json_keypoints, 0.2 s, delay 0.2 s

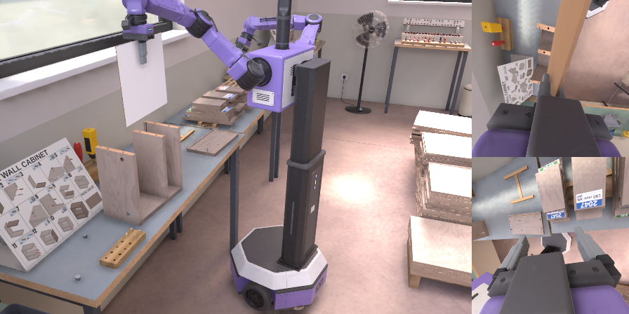R 463 -276 1172, 20 37 -91, 23 -92 -32, 94. L 270 654 1353, 0 -3 -100, -98 -18 1, 7. Base. Camera -803 1713 1663, 49 -77 -42, -84 -54 1
{"right": {"points": [438.8, -320.5, 1280.7, 450.1, -224.0, 1190.2, 476.1, -328.7, 1153.5]}, "left": {"points": [270.1, 657.6, 1473.3, 256.7, 651.8, 1353.4, 283.3, 656.8, 1353.2]}, "base": [0.0, 0.0, 0.000]}

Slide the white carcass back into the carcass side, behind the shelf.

{"right": {"points": [439.8, -317.5, 1280.8, 451.0, -221.1, 1190.1, 477.0, -325.9, 1153.6]}, "left": {"points": [266.7, 660.0, 1473.2, 256.6, 654.8, 1353.3, 276.7, 658.7, 1353.2]}, "base": [0.0, 0.0, -0.045]}
